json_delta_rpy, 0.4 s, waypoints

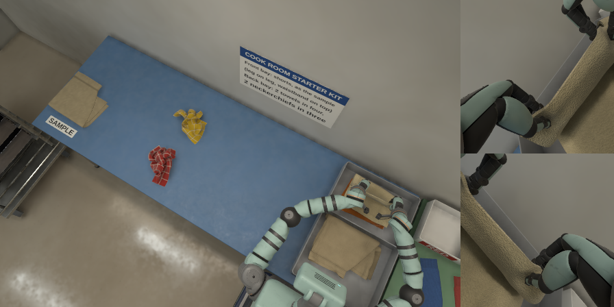R 763 -185 129, 19 0 -98, 98 8 19, 1, tips 9 26 104, 17 39 104, 3 42 107. L 763 -28 130, 19 0 -98, -97 18 -18, 0, tips 14 -29 104, 19 -42 105, 3 -41 107. Base. Camera 118 278 1707, 28 19 -94, 51 -86 -2

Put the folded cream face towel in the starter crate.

{"right": {"position": {"x": -15.9, "y": -0.4, "z": -7.6}, "rotation": {"roll": 0.5, "pitch": 5.7, "yaw": 0.0}, "grip": 0.00, "thumb": {"thumb_x": 7.8, "thumb_y": 35.7, "thumb_z": -18.0}, "index": {"index_x": -2.9, "index_y": -21.8, "index_z": -12.9}, "middle": {"middle_x": 2.5, "middle_y": -17.0, "middle_z": -10.1}}, "left": {"position": {"x": -17.0, "y": -0.2, "z": -8.0}, "rotation": {"roll": 0.3, "pitch": 5.6, "yaw": 0.0}, "thumb": {"thumb_x": 3.9, "thumb_y": -34.6, "thumb_z": -18.3}, "index": {"index_x": -5.0, "index_y": 25.0, "index_z": -15.4}, "middle": {"middle_x": 2.8, "middle_y": 14.9, "middle_z": -9.7}}}
